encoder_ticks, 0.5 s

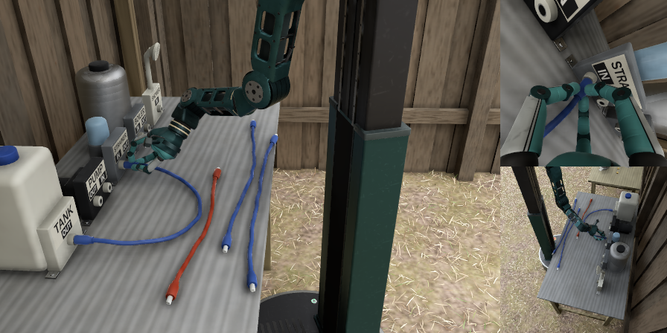R joints 51 4 72 48 -76 -3, 455 -227 50, 79 -25 -55, 1 -91 42, 12, tips 0 -16 150, 9 5 149, -14 8 151. Torso joints 829. Base. Camera 343 983 686, -15 -86 -49, -98 19 -3
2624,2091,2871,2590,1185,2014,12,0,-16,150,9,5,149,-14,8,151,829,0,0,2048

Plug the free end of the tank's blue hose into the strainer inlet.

2623,2093,2867,2589,1185,2015,0,0,-12,150,6,3,147,-9,5,149,829,0,0,2048
